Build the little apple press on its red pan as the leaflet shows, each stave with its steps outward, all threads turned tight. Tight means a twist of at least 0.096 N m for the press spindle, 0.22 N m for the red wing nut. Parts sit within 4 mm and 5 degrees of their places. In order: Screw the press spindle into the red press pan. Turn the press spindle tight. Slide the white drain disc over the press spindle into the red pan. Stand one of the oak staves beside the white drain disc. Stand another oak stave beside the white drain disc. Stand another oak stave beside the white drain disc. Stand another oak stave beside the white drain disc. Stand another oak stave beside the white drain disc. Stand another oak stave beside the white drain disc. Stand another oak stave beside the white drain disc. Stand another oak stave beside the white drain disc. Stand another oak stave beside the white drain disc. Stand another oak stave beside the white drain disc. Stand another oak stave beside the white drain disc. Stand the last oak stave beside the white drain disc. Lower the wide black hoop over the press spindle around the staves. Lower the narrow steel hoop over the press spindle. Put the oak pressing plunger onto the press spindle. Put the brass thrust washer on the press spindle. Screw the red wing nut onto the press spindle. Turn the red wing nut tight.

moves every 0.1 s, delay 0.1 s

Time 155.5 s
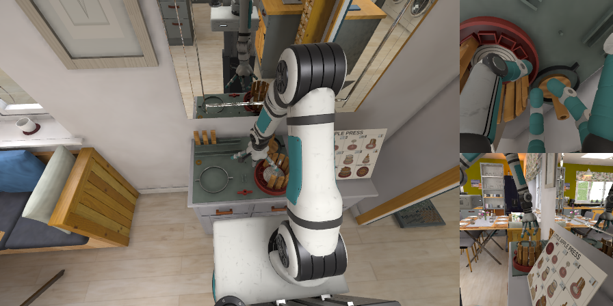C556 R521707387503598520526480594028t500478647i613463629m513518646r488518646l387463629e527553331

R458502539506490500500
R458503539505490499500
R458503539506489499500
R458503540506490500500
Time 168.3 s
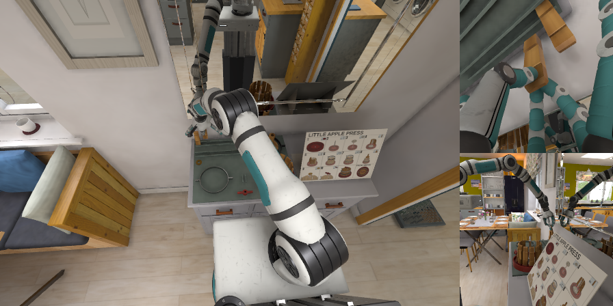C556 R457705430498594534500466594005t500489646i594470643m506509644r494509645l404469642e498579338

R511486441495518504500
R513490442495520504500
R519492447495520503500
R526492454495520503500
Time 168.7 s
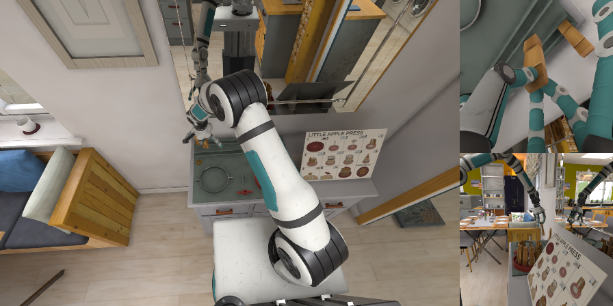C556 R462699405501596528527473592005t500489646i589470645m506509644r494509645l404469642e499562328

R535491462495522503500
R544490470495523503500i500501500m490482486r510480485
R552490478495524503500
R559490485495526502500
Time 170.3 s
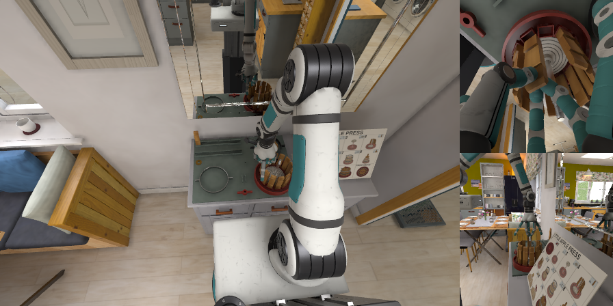C556 R538709377512599501599488508005t500489646i589471645m506509644r494509645l404469642e533555333

hold
R500498499500500500500
hold
hold
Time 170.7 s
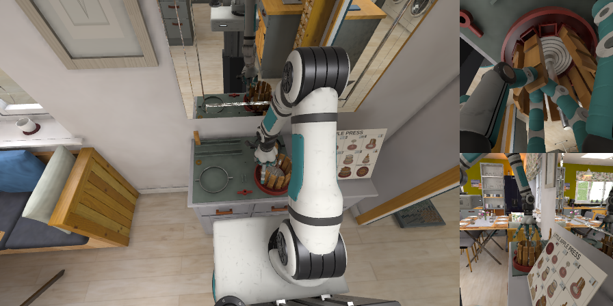C556 R538710376512599501599488508005t500489646i589471645m506509644r494508645l404469642e533555333

hold
R501500499
R501501500t500528478m492482488r507479486
hold
hold
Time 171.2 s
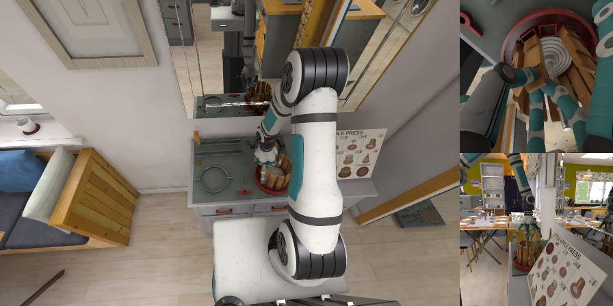C556 R538710377512599501599488508005t500489646i589471645m506509645r494508645l404469642e533555333

hold
R500499497500499501500
R499499496500498502500
R499499497
R500500499
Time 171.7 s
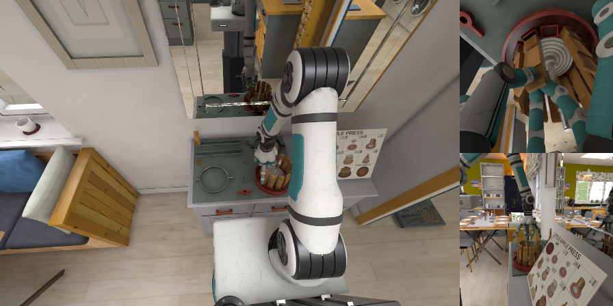C556 R538710376511599501599489510005t500489646i589471645m506509645r494508645l404469642e534555333

R500501499
R501502499
R501504499
R501507499
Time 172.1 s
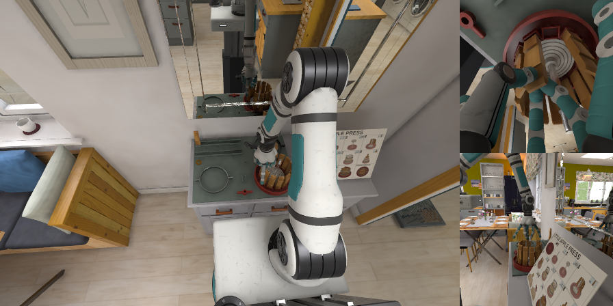C556 R538711376510599501599490510005t500489646i589471645m506509645r494508645l404469642e534556334

R501510499
R501511499t500528477m493482488r506479486
R501507499
hold
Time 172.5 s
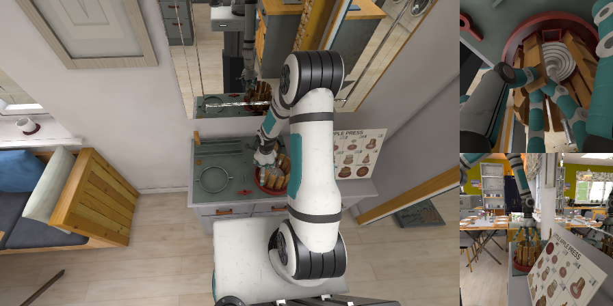C556 R538716376510599501599490510005t500489646i589471645m506509645r494508645l404469642e533559337

hold
R501499499t500522484m494487491r505484490
R501498499t500508495m498495497r502494497
Rt500499500m500501500r500501500
R501497499
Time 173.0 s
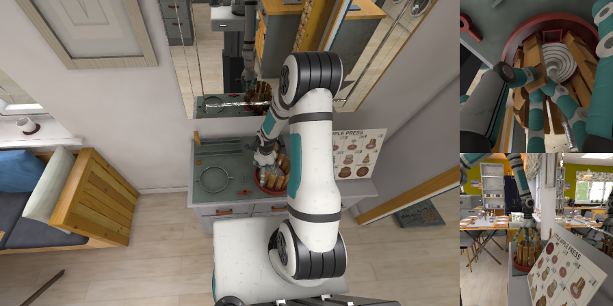C556 R538716376510599501599490510007t500487646i589471645m506509645r493509645l404469642e533559336

R500497499t500500499m500501500r499501500
R500496499m501500499
R501490499t500498499m502502499r498502499
R501484499t500493500i508497496m505506501r496505500l495498496
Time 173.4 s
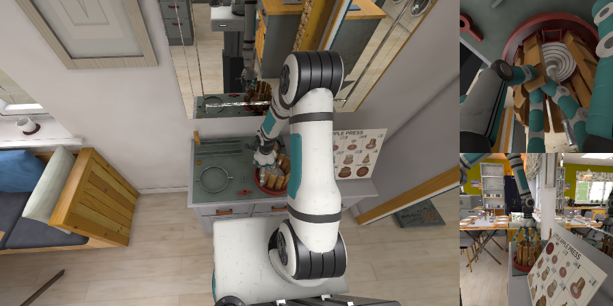C556 R537714376510599501599489510011t500486646i589471645m508511645r492510646l404469642e533557335

R499481500t500491500i515495491m506507502r495507501l491497493
R494482503500499500500t500494501i516495490m504505502l490497493
R481486512501495500500t500498501i514495490l489496491
R468492521501490501500i510496492l492497493
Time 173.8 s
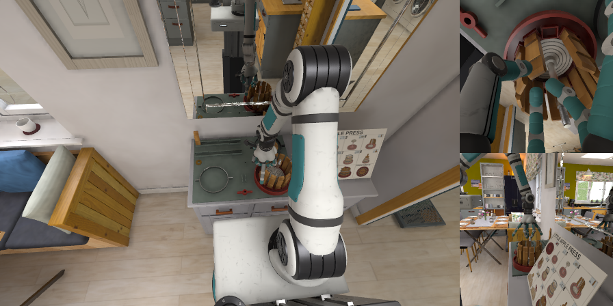C556 R535707378510599501599489511027t500478646i604467636m513517646r488517646l394466636e531553331

R457498526502483501500
R452501530503478501500i504499497
R450502530503475501500l494498494
R450502530504472500500
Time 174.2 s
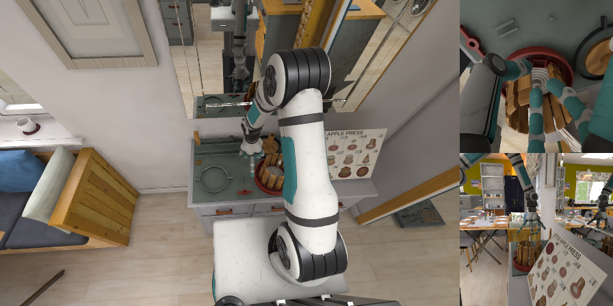C556 R516706390508599507592489538027t500478647i613463629m513517646r487517646l392465634e521558334

R451502531505470500500l496499496
R451503531506469499500l496499496
R451503530506468498500
R450502530506468498500l496499496
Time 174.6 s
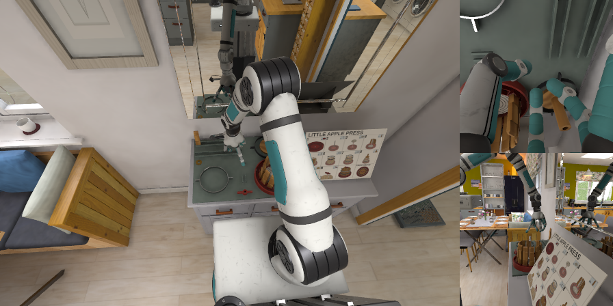C556 R493708404505598517565484574027t500478647i613464629m513517646r487518646l391465633e510565336

R450502531506470497500
R451502531507471496500
R451502531507473496500
R451502531506475496500
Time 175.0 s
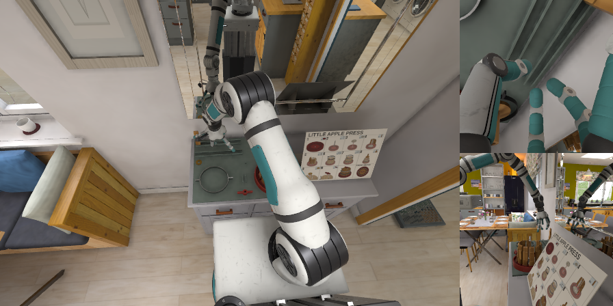C556 R470709419501596527524474593027t500478647i613464629m513517646r487518646l391465632e501576339

R452503530506479496500
R454502528505483496500
R463501523503490498500
R475500516502496500500
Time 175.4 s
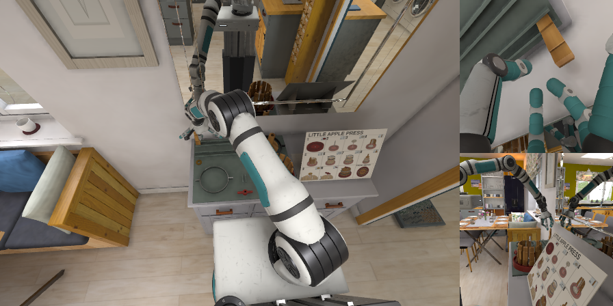C556 R449710432498594533494467594027t500478647i613464629m513517646r487518646l391465632e493592341

R489499508
hold
R501499499
hold
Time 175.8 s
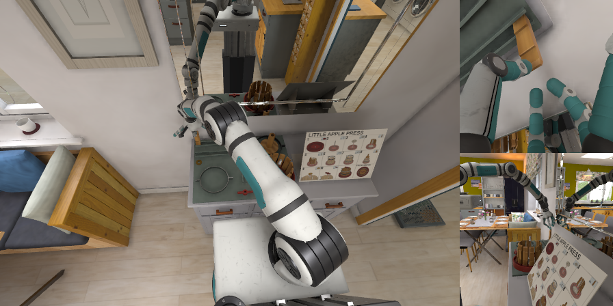C556 R444711435497594534492466594027t500478647i613464629m513517646r487518646l391465632e492596341

R501500499t500502500m499499500r501499500
R501506499t500506500m497496500r503497500
R501513499
R501516499t500506500m497496500r503496500
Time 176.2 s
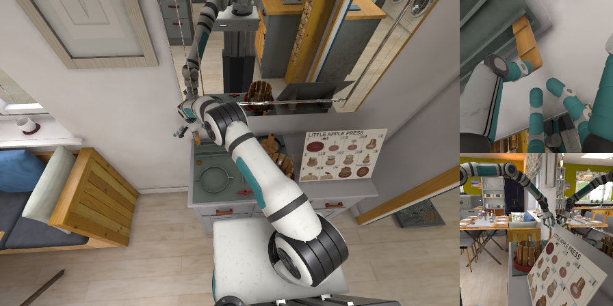C556 R444713435497594534492466594022t500482647i613464629m511515647r489516647l391465632e491599341

R501514499t500506500m497496500r503496500
R501508499t500506500m497496500r503496500
R502503498t500506500m497496500r503496500
Rt500502499m499498499r500499499
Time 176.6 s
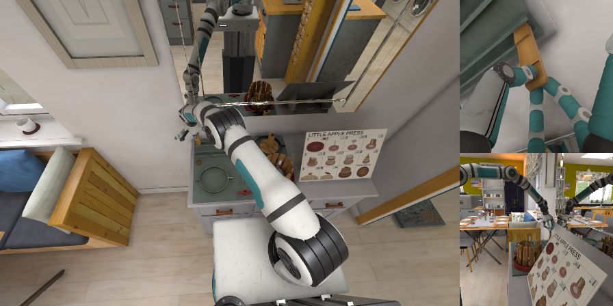C556 R444719435497594534493466594012t500488648i613464629m509512648r492513647l391465632e491602342

Rt500512492i498500501m493490493r506490493l498499498
Rt500522484i496501504m488482486r511482487l501500501
Rt500528478i494502505m485478481r514478482l504501503
Rt500526480i494502505l505502504
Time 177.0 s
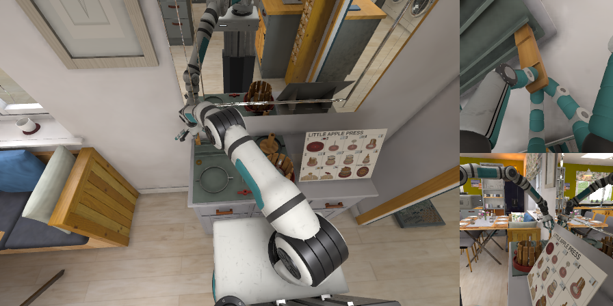C556 R444719435497594534492466594008t500490646i610464631m507511646r493512646l392465634e491602342

Ri494502505m487477482l506502504
R501497499i494502505l506502504
Ri494502504l506502504
Ri494502504l507502504
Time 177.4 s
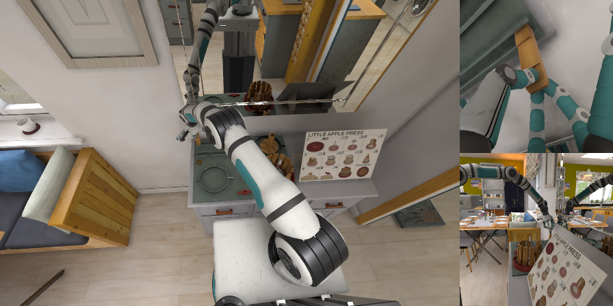C556 R444719435497594534492466594007t500491645i603467638m506511646r493511646l399467639e491602342

R501498499i495502503l507502504
Ri494502504l506502504
Ri494502503l506502503
R501490499
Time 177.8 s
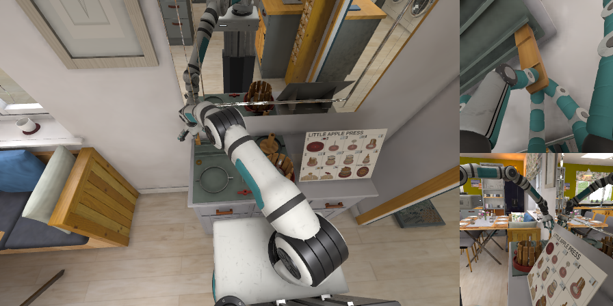C556 R444719435497594534492466594007t500491645i596469642m506511646r493511646l407470643e491602342

R501476499
R504467492500503501500t500525481i496501502l501500500
R509467479498507502500
R514474464497512503500m489478483r511480485
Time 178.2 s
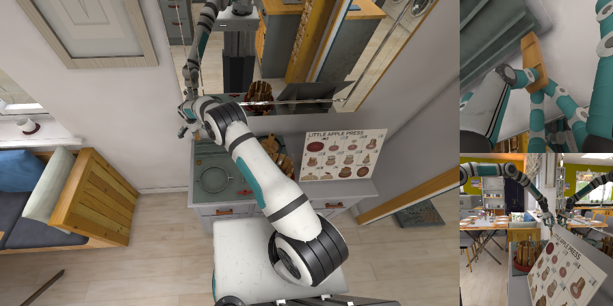C556 R445709433497594534496466594006t500490646i591470644m506510646r494510645l411471645e492589339

R518483451496518505500
R522491443495524505500
R526495442494527506500
R529496446494529506500
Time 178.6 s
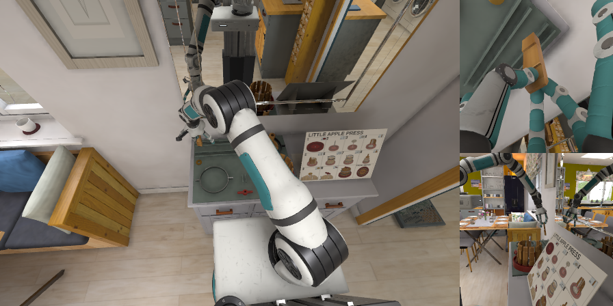C556 R453702411499596529526472592006t500490646i589471645m506510645r494510645l411471645e495569331

R534496453494530505500
R540497461493530504500
R547497469493531504500
R554496477494533504500
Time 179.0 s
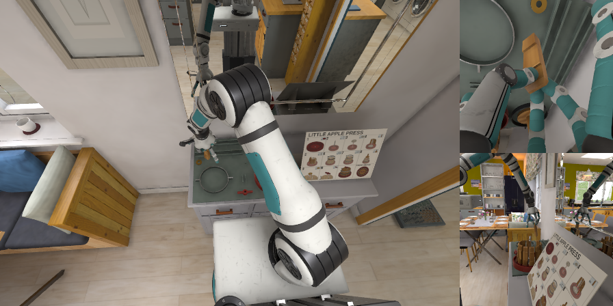C556 R469701392503598520566484573006t500490646i589471645m506510645r494510645l411471645e502558326

R559496485495535503500
R563496492495536502500
R564496497494535501500
R565496498495534500500t500527480m490478484r510480486
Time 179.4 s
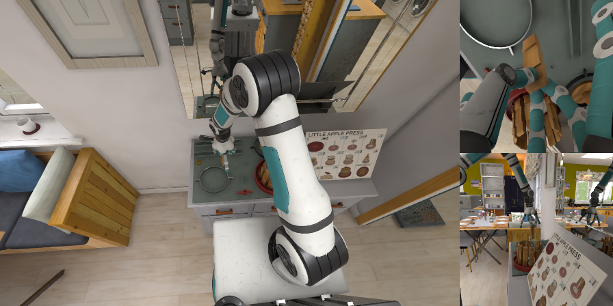C556 R495700386506599510595492529006t500490646i589471645m506509645r494510645l411471645e515553327

R565496499496533499500
R565496498496531498500
R564498498497528498500
R558504499498523498500t500528478r509481486
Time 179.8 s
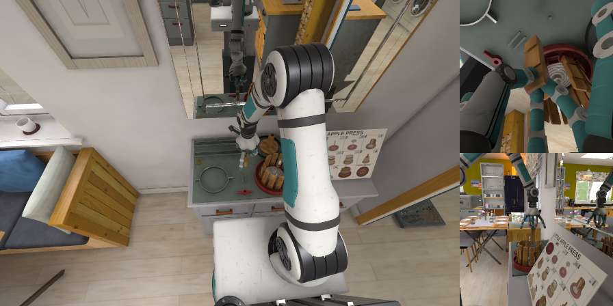C556 R523698386509600500598492481005t500489647i589471645m507509645r494509645l411471645e529551329

R547513499498518497500
R530521499499512497500
R513526500500506498500
R503521500500502499500
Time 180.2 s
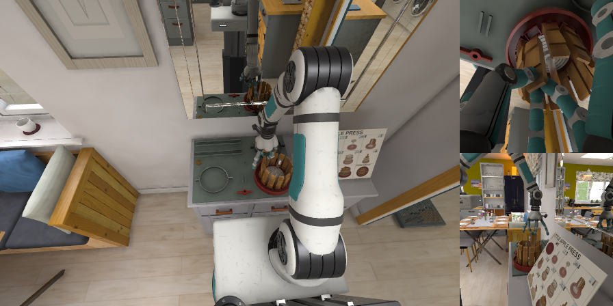C556 R540705385510599495590488458005t500489647i589471645m506509645r494509645l411471645e535558336

R500510499m491479485r508481487
hold
hold
hold
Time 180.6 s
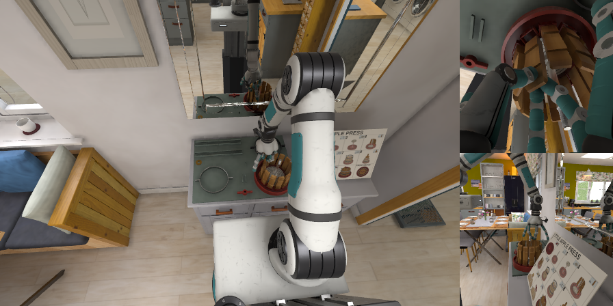C556 R540710385511599495590488457005t500489647i589471645m507508645r494509645l411471645e535559337

hold
hold
R500500499
hold
hold
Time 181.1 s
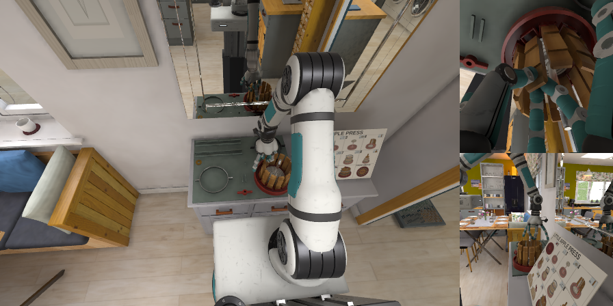C556 R540710385511599495590488457005t500489647i589471645m507508645r494509645l411471645e535560337

Rt500529477r507481487
hold
R501500499501501501500
R502500499502502504500
R502500497502502507500
R502499498502501505500
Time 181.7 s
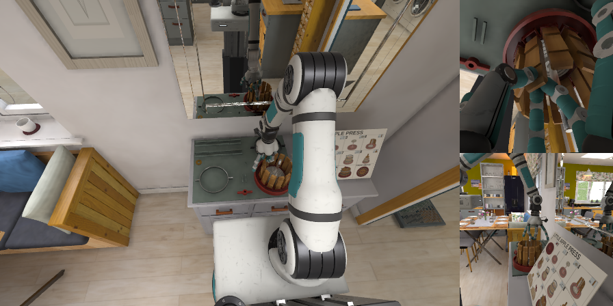C556 R540710385506600496589493455005t500489647i589471645m507508645r494509645l411471645e537559337

hold
R500499499
Rm492479485r506481488
hold
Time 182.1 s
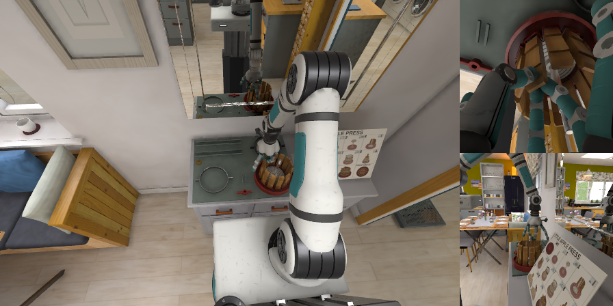C556 R540710385504600497589495455005t500489647i589471645m507508645r494509645l411471645e537559336

hold
R501500499
R501501499
R501504499
R500507499
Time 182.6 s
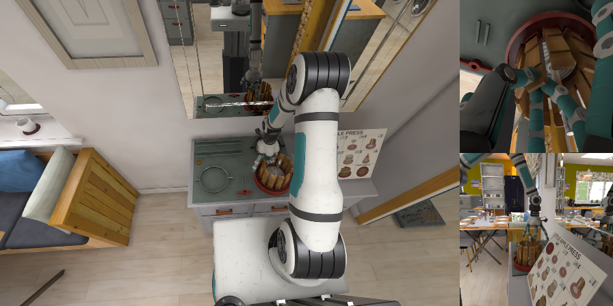C556 R540711385504600497589495455005t500489647i589471645m507508645r494509645l411471645e537560337

R500510499
R501511499
R501507499
hold
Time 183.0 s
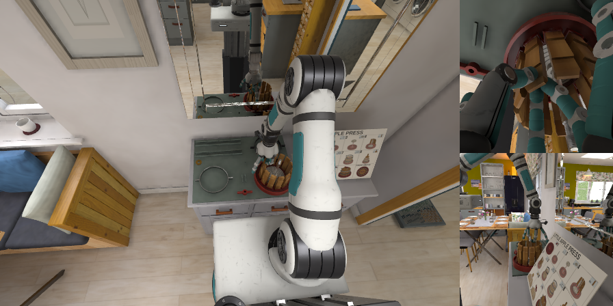C556 R540716385504600497589495455005t500489647i589471645m507509645r494509645l411471645e537562339

Rt500530476m493479486r505481488
hold
Rt500523483m495484490r504486492
Rt500508495m498494497r501495497
R501499499t500499500m500501500r499500500
R501498499r500501500
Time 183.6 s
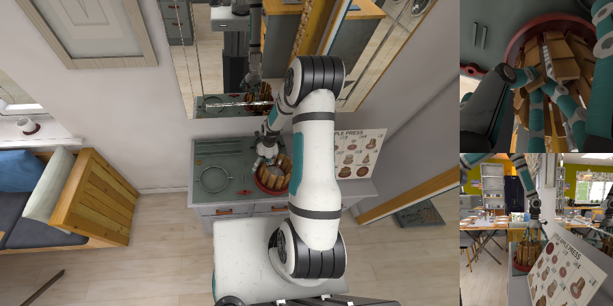C556 R540715385504600497589495455008t500487647i589471645m507509645r493510645l411471645e537562339

Rt500500499m501501500r500501500
R501498499r500501499
R501496499t500498499m502502499r498502499
R501489499t500493499i508497496m504505500r495505500l492498496
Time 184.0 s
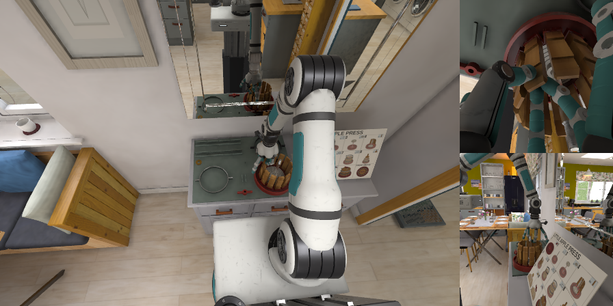C556 R540715385504600497589495455012t500486647i589471645m508511645r493511645l411471645e537562339

R500484500t500488500i513496492m507510501r492509502l487496492
R500481502i518494488r493509502l487496492
R498481506500498500500i515495489l488496492
R494485520500488501500i510497492l491497494
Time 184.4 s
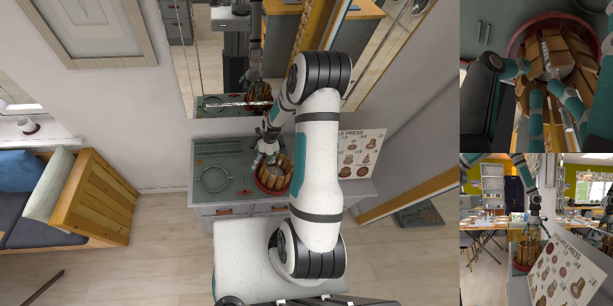C556 R539707387504600498590495456034t500474647i606465635m515520646r485520646l397466637e537557335

R489490534499476501500i506498495r500501500l493498494
R487495542499465501500l494498495
R486499544499458502500
R487500542499455502500
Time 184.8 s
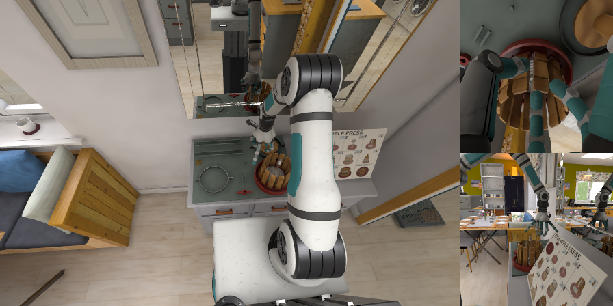C556 R534705404503600498600497504036t500474647i612463629m515521647r485521646l388464630e534564340

R488501539500454502500
R489504535500456502500
R491508531500458502500
R492515527500460502500
